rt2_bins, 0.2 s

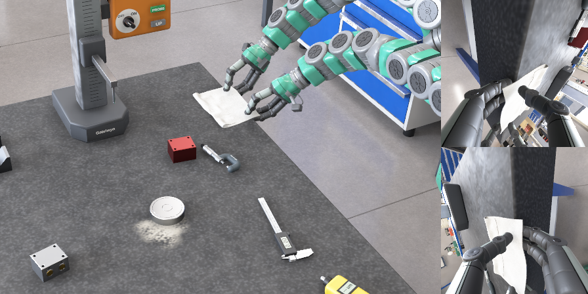R 697 -550 11, 63 32 -71, -63 -32 -71, 6, tips 0 -11 146, 12 14 147, -12 11 147. L 637 -433 9, 75 6 -66, 58 42 70, 11, tips 0 15 146, 12 -12 147, -12 -14 147. Camera 776 1209 1115, -3 -80 -60, -100 1 4

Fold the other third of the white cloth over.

0 127 128 130 128 128 128 255 128 131 128 128 126 128 128 125 127 127 127 130 128 128 128 246 128 126 128 128 125 128 128 130 128
